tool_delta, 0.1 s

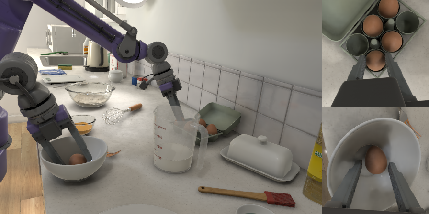R -180 322 536, 36 91 22, 85 -42 31, 49. L 88 307 829, 42 90 -7, -17 0 -98, 36. Camera 359, 2 31 95, 100 -6 0

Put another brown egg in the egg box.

R500499500 L500500500500500500498
